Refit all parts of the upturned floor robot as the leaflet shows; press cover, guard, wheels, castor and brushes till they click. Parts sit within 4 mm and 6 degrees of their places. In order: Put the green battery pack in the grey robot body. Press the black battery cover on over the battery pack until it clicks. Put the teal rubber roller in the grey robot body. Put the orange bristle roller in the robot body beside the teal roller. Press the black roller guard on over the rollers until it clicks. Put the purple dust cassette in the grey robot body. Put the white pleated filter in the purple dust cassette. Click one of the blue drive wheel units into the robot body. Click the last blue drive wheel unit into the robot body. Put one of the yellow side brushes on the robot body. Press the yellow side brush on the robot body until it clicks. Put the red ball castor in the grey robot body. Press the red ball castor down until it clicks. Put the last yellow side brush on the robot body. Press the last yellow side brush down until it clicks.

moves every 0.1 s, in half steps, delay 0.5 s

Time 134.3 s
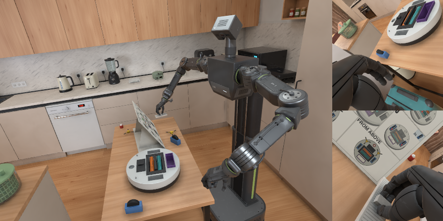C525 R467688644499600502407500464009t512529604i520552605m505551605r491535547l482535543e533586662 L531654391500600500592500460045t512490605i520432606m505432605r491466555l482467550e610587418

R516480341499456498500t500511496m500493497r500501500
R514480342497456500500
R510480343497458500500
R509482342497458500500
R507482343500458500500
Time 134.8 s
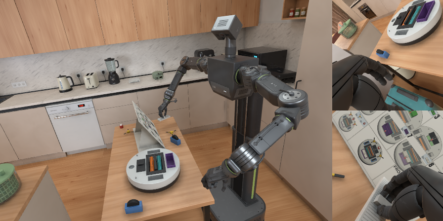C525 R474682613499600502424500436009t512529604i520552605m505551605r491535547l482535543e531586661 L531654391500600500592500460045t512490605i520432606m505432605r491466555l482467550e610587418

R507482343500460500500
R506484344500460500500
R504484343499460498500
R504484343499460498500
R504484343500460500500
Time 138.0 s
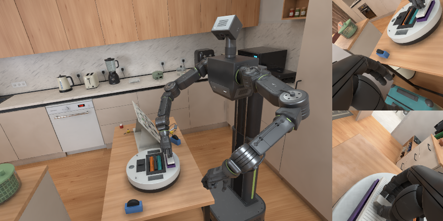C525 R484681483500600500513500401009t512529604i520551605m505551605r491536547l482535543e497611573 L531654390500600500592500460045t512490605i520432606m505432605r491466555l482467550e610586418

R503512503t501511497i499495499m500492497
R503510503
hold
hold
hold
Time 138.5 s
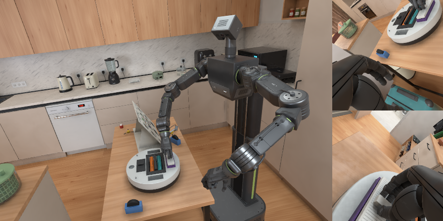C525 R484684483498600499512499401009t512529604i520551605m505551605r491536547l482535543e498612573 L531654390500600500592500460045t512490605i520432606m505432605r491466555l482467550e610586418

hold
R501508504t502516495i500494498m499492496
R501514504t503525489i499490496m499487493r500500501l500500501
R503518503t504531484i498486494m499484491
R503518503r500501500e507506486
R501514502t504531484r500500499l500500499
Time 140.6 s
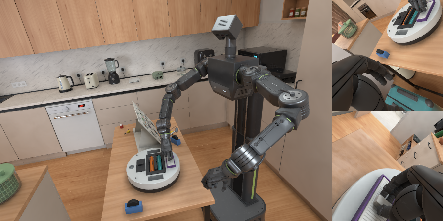C525 R484687483498600500511500401009t512528604i520551605m505550605r492536547l481535543e499614571 L531654390500600500592500460045t512490605i520432606m505432605r491466555l482467550e610586418

Rt501497500m500501500
Rm500499500
R501496504t501494500i500502500m500502500r500499501l500500501
R501480507t500488500i500508500m500508500r500498503
R499460511t500483499i500513500m500513500r500499505l500499503
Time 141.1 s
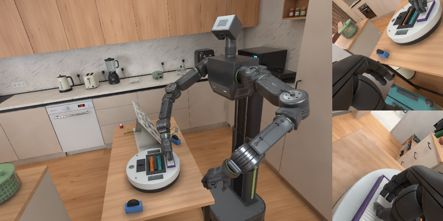C525 R484687483498600499511500401015t512526604i520554605m505554605r492536547l481535543e499613572 L531654390500600500592500460045t512490605i520432606m505432605r491466555l482467550e610586418

R491442526t500490500m500511500r500499504l501498505
R484434546500504500500t500496500
R477430568500506500500r500500502l500500503
R470428587500506500500t500501500r500500502l500500501e468450588
R464426602502508499500l500500501
R459422612502508499500r500500502l501500501
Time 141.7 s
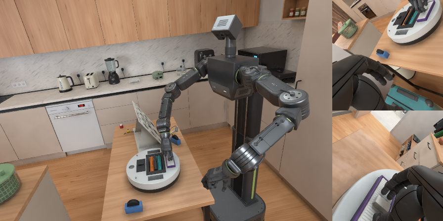C525 R484684483498600499511500401040t513511604i520564605m506564605r492534551l481534545e497611574 L531654390500600500592500460045t512490605i520432606m505432605r491466555l482467550e610586418

R456418617500510497500
R456416620499510498500l501500501
R456418623500508497500r500500501e505452612
R456418623502508499500e512452609
R456418623502508499500e518452603
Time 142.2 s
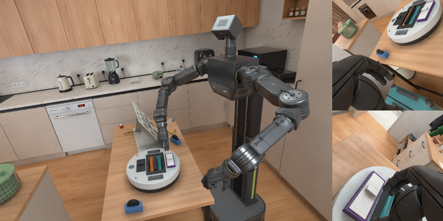C525 R479671497498600500508500400045t513510604i520568605m506568605r492534554l482533549e491602591 L531654391500600500592500460045t512490605i520432606m505432605r491466555l482467550e610586418

R454416621502510499500
R454416621502510499500
R456418623502510499500
R456418623499508498500
R456418623499508498500
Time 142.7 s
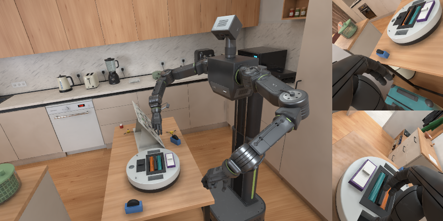C525 R471657517498600499502499400045t513510604i520568605m506568605r492534555l482533550e491595609 L531654391500600500592500460045t512490605i520432606m505432605r491466555l482467550e610586418

R454416621499508498500e539466569
R454418621502508499500
R456418620502510499500
R457418619502510499500
R459422615502510499500
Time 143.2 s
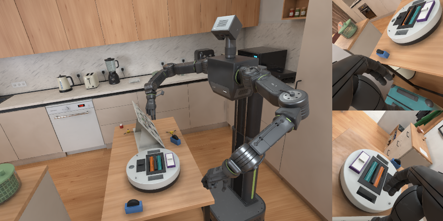C525 R461640542499600500495500400045t513510604i520568605m506568605r492534556l482533550e498586631 L531654390500600500592500460045t512490605i520432606m505432605r491466555l482467550e610587418

R462428606500508500500
R466436595500506500500
R470444584500506500500
R475464569
R480484554502504499500
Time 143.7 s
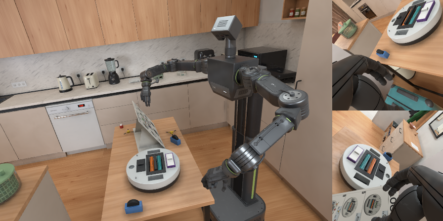C525 R453626562499600500490500401045t513510604i520568605m506568605r492534556l482533550e504582640 L531654391500600500592500460045t512490605i520432606m505432605r491466555l482467550e610587418

R489498533
R494502518
hold
hold
hold
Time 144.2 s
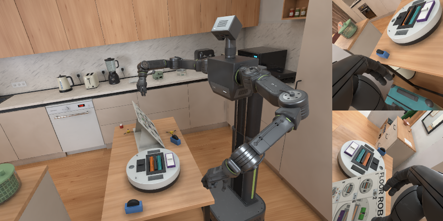C525 R446614581499600500485500401045t513510604i520568605m506568605r492534556l482533550e509579645 L531654391500600500592500460045t512490605i520432606m505432605r491466555l482467550e610587418

hold
B505501498
B513501495
B523502490
B532503487
B540504484
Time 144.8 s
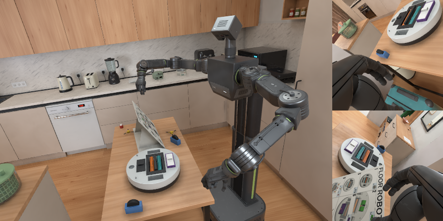C525 R445614584500600500484500401045t513510604i520568605m506568605r492534556l482533550e509579645 L531654391500600500592500460045t512490605i520432606m505432605r491466555l482467550e610587418

B547504481
B552504478
B555505477
B556505477
B556505477
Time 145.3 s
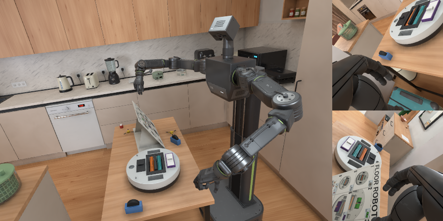C525 R437614584500600500481500402045t513510604i520568605m506568605r492534556l482533550e501579642 L517654388500600500590500457045t512490605i520432606m505432605r491466555l482467550e593587412

B555504477
B551504479
B546504481
B539504484
B531503487
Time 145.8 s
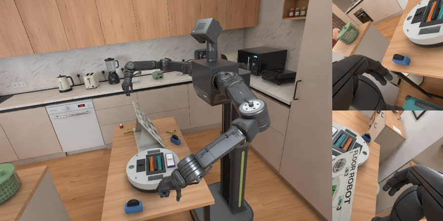C525 R417614584500600500474500403045t513510604i520568605m506568605r492534556l482533550e487579639 L483654384500600500587500451045t512490605i520432606m505432605r491466555l482467550e565587403

B522502491
B513501495
hold
hold
hold
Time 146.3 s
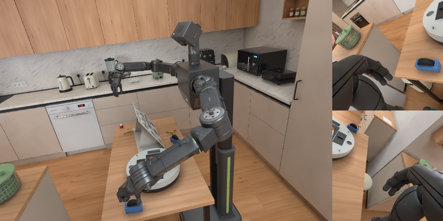C525 R395614587500600500467500406045t513510604i520568605m506568605r492534556l482533550e469579637 L446654382500600500583500444045t512490605i520432606m505432605r491466555l482467550e528587394

hold
hold
hold
hold
hold
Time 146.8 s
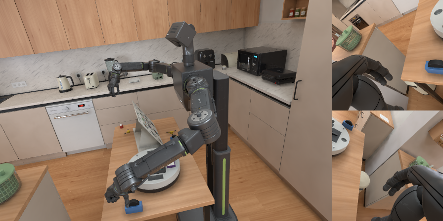C525 R393614588500600500466500406045t513510604i520568605m506568605r492534556l482533550e467579636 L441654382500600500582500443045t512490605i520432606m505432605r491466555l482467550e524587394

hold
R504502502 L504502502
R501516502e495516497 L501514502e496518501
R500534500e496532498 L500534503e494534500
R500552500e497550497 L501552502e496552501
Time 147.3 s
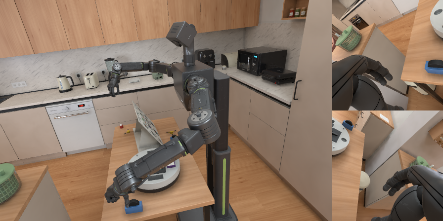C525 R392614588500600500466500406045t513510604i520568605m506568605r492534556l482533550e467579636 L440654382500600500582500443045t512490605i520432606m505432605r491466555l482467550e523587394

R503564500e499558498 L501564502e493558501
R503560500e499558498 L503560500e496558501
R504556502e499556498 L503554500e496556501
R503542500e497548497 L503542500e497550500
Re496536498 Le500536500
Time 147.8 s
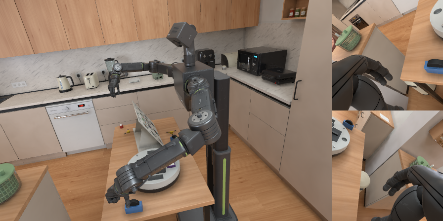C525 R392617588500600500466500406045t513510604i520568605m506568605r492534556l482533550e467583636 L440657382500600500582500443045t512490605i520432606m505432605r491466555l482467550e523591394

hold
hold
R503500503
hold
hold
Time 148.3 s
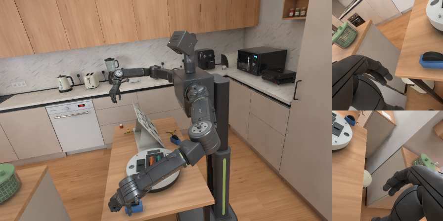C525 R392628588500600500466500406045t513510604i520568605m506568605r492534556l482533550e467593636 L440668382500600500582500443045t512490605i520432606m505432605r491466555l482467550e523600394

hold
L501502510500506500500t500497500i500504500m500504500
L500506521500514500500t500496500i500505500m500505500
L499512533500522500500t500496500i500505500m500505500
L498516541500528500500t500495499i500504499m500504500
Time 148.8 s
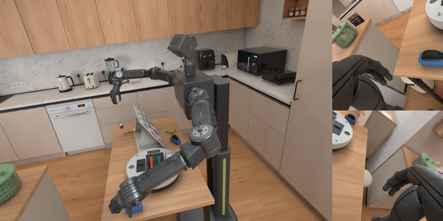C525 R392629588500600500466500406045t513510604i520568605m506568605r492534556l482533550e467594636 L440669382500600500582500443045t512490605i520432606m505432605r491466555l482467550e523601394

L498520549500534500500t500498499m500501500
L497522555500538500500t500494499i499504500m500502500r500500499
L497524564500544500500t500501500i500499500m501500500r500500501
L497526566500546500500t500496500i500501500m500503500r500500499
L495528571500550500500t500500501i500499500m500501500r500500501
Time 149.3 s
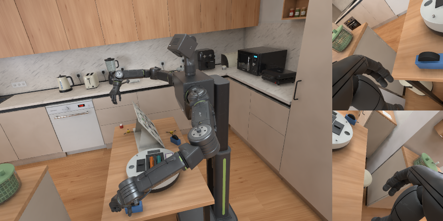C525 R392629588500600500466500406045t513510604i520568605m506568605r492534556l482533550e467594636 L440670385500600500578500437036t512486605i520437606m505437605r491466555l482467550e522602394

L496528572500550500500t500497500i500502500m500502500r501500500
L496528572500550500500t500501500i500500501m500499500r500500501
L495528571500548500500e452514512
L497526566500546500500i500499500m500499500
R503498500 L497524561502544499500
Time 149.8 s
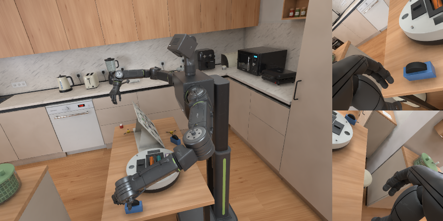C525 R392629588500600500466500406045t513510604i520568605m506568605r492534556l482533550e467594636 L439674396500600500559500419029t513481604i520439605m505440605r491466555l482467550e518604395

L497522555502540499500
L498524547500534500500
L500528537500526500500
L501530526500518500500
L502524514500512500500
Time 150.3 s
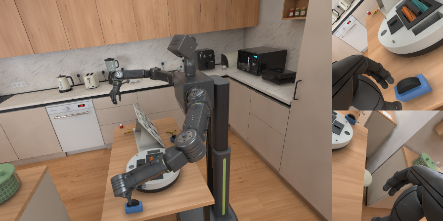C525 R392629588500600500466500406045t513510604i520568605m506568605r492534556l482533550e467594636 L438680409500600500530500405030t512482604i520439606m505439605r492466556l482467550e511607397

hold
L503506503
hold
hold
hold
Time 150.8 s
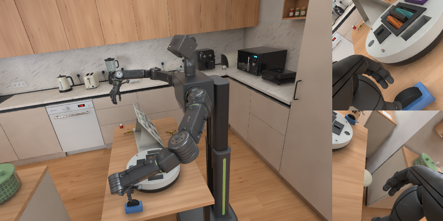C525 R392629588500600500466500406045t513510604i520568605m506568605r492534556l482533550e467595636 L437685416500600500511500401030t512482604i520439605m505439605r491466556l482467550e504610399

L501516502500498500500
L501532502501496502500
L501542502
L501544502t500497500i500503500m500503500
L503540500500498500500t500495500i500505500m500505500
L503534500i500505500
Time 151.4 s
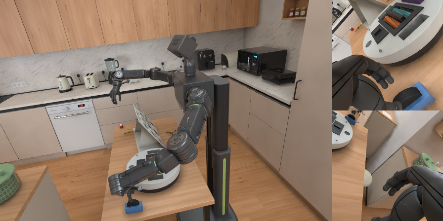C525 R392629588500600500466500406045t513510604i520568605m506568605r492534556l482533550e467595636 L437687417500600500509500400030t512482604i520439605m505439605r491466556l482467550e503612400

L503522500t500496500i500505500m500505500
Lt500496500i500505500m500505500
L503504500t500496500i500505500m500505500
Lt500501500i500505500m500505500
Lt500499500i500501500m500501500
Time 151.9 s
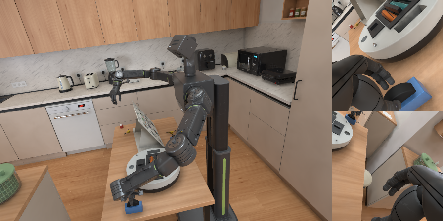C525 R392629588500600500466500406045t513510604i520568605m506568605r492534556l482533550e467595636 L437694417500600501511501401023t513479604i520443605m505443605r491466556l482467550e502615401

Lt501493498i499502499m500502499r500500499
Lt501488497i499503498m500503498r500500497l500500498
Lt501487496i499505498m499505497l501500498
hold
Li499506499r500500498l501500498
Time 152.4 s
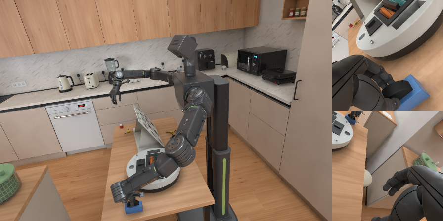C525 R392629588500600500466500406045t513510604i520568605m506568605r492534556l482533550e467595636 L437696417500600500511500401016t512477605i520449606m506448606r491466556l482467550e501616402

L501488502r500500498
L501470502i499506498r500500498l500500498
L504450505
L507430508r500500498l500500498e520462483
L516416518e529454478
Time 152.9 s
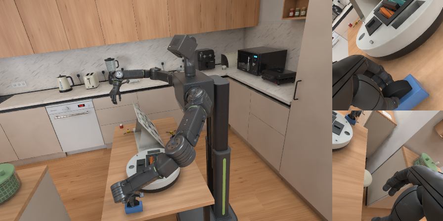C525 R392629588500600500466500406045t513510604i520568605m506568605r492534556l482533550e467595636 L437696417500600500511500401014t513474604i520448605m505448605r492466553l483467548e501617402

L526406530
L540410550r500499498l500499499
L554420569
L567440587
L578462599502502499500
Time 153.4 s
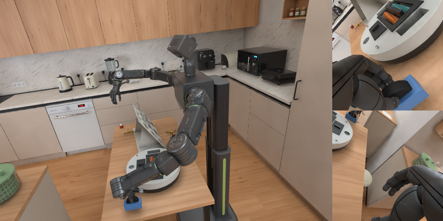C525 R392629588500600500466500406045t513510604i520568605m506568605r492534556l482533550e467594636 L438689418500600500511500401014t513474604i519448605m505448605r492466550l482467545e503614400

L580480602
L579492601
L573498593t500489497r500499499l500499499
L566500583
L555506566503500500500
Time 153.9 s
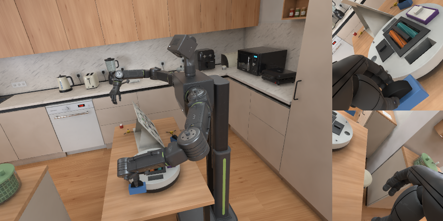C525 R392629588500600500466500406045t513510604i520568605m506568605r492534556l482533550e467594636 L446675429500600499511499401014t513474604i519448605m505448605r492466548l482466544e513605396

L542516551
L529520533
L517516520
hold
hold
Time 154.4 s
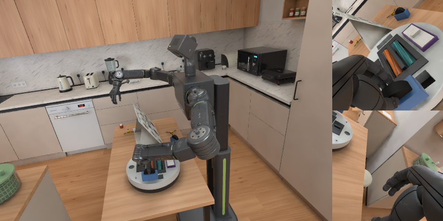C525 R392629588500600500466500406045t513510604i520568605m506568605r492534556l482533550e467594636 L461674447500600500511500401014t512475604i519448605m505448605r492465547l482465543e523603394

hold
hold
hold
hold
L502500499
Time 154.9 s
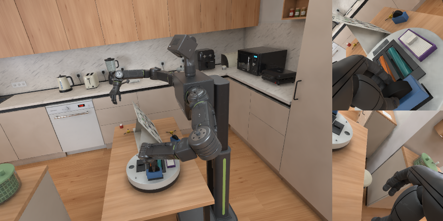C525 R392629588500600500466500406045t513510604i520568605m506568605r492534556l482533550e467594636 L464676452500600501511501401014t512475604i519448605m505448605r492465547l482465543e523604394

hold
L502500499
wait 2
L504504499
L503508497500498497500
L503510497
L503510500
L503510500
L503510500
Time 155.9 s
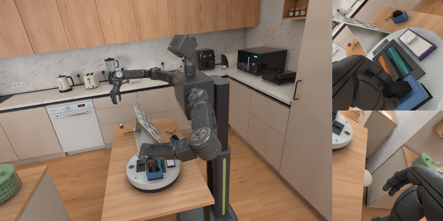C525 R392629588500600500466500406045t513510604i520568605m506568605r492534556l482533550e467594636 L464677452500600501511501401014t512475604i519448605m505448605r492465547l482465543e523604394

L503510500
L503510500
hold
hold
hold
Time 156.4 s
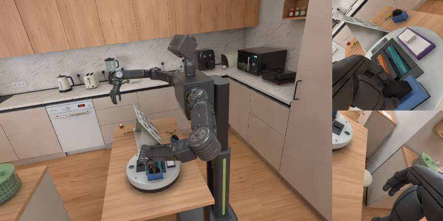C525 R392629588500600500466500406045t513510604i520568605m506568605r492534556l482533550e467594636 L464679451501600501512501401014t512475604i519448605m505448605r492465547l482465543e522605394

hold
L501512502t501485496i499508498m500507498
L501524502t502476490i499513495m500511495l500500501e484504503
L503534500t504470486i498516493m500514493
L502534499m499515493
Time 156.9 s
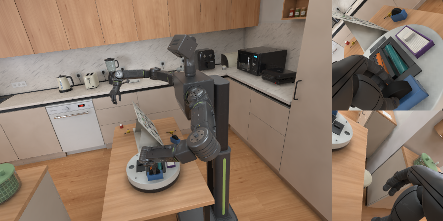C525 R392629588500600500466500406045t513510604i520568605m506568605r492534556l482533550e467594636 L464681451501600501512501401014t512475604i519448605m505448605r492465547l482465543e522606394

L503528500t504470486i497516493r499499500
L503520500l500500499
L503514500
L502510499
L503510500
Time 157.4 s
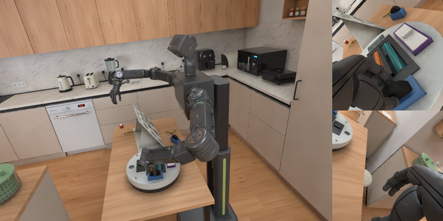C525 R392629588500600500466500406045t513510604i520568605m506568605r492534556l482533550e467594636 L464685451501600501512501401012t512473604i520449605m506448605r492465547l481465543e520606395

L503514500
L503516500
L503520500
L502524499
L502528499
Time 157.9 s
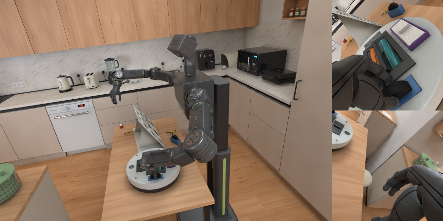C525 R392629588500600500466500406045t513510604i520568605m506568605r492534556l482533550e467594636 L464688451501600501512501401012t512474604i520449605m504449605r491464547l481465543e519608395

L502532499
L503532497
L503530497
hold
hold
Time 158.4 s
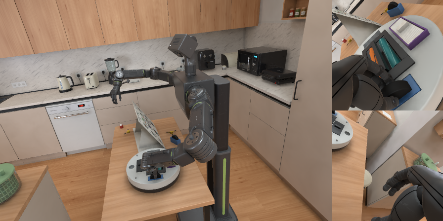C525 R393629588500600500466500406045t513510604i520568605m506568605r492534556l482533550e467594636 L464689452501600501512501401012t512474604i520450605m504449604r491464547l481465543e518608395

hold
L502514496
L502502496
L502496496
L502492496
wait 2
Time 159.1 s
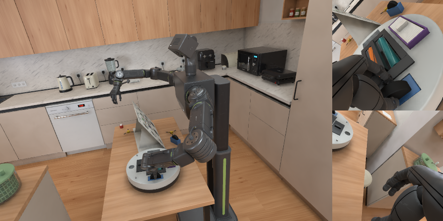C525 R393629588500600500466500406045t513510604i520568605m506568605r492534556l482533550e466594636 L464690452501600501512500401012t511475604i520451604m504451603r491464547l481465543e518609395

hold
Li497515494m500515493
hold
hold
Lt504476490i498512495m503512494
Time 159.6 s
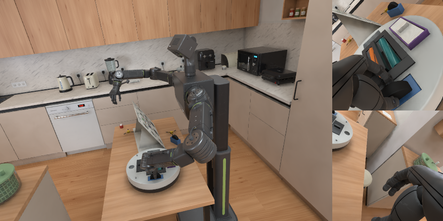C525 R392629588500600500466500406045t513510604i520568605m506568605r492534556l482533550e467594636 L464689451501600501511501401012t512475604i520450605m504450604r491464547l481465543e519608395

Lt502491498i500504499m502505498
Lt501500500i500499500m501500500
Lt500501500i500499500m499499500
Lt500501500i500498500m499498500
Lt500502500i500498500m499498500
Lt500503500i500497500m500497500
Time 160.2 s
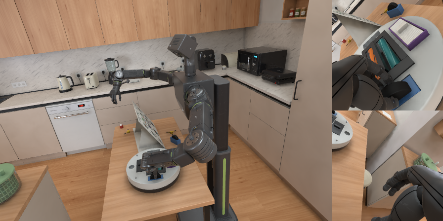C525 R392629588500600500466500406045t513510604i520568605m506568605r492534556l482533550e467594636 L464689452501600501511501401012t511475604i520450605m501450604r491464547l481465543e519608395

L503500500
L503496500i500499500
L503480500t501500500i500499500m502500500r500500503l500500501
L503460500t501502500i500497500m502497500r500502505l501502504
L503438500t501503500i500495500m503495500r500501503l501501503
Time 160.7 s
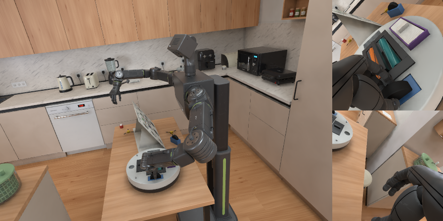C525 R392629588500600500466500406045t513510604i520568605m506568605r492534556l482533550e467594636 L464689451501600501511501401019t511478605i520447605m500446605r491464547l481465543e519608395

L503422500r500501504l501501504
L501414502m502497500r501501504
L503412500i500499500l500500502
L503420500l500500501
L503432500r500500501l500500501
